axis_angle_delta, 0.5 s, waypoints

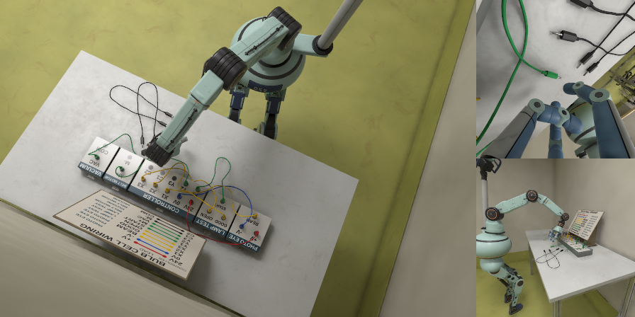R 372 -344 65, -49 9 -87, -86 11 50, 33, tips 0 29 102, 20 11 146, -20 11 146. Base. Camera 889 -211 1531, -31 8 -95, -9 99 11

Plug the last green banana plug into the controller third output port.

position: -0.3 -0.6 -5.6; rotation: -0.33 0.89 -0.33 2.5; gripper: 3.3; thumb: 0.0 0.0 0.0; index: 0.0 0.0 0.0; middle: 0.0 0.0 0.0
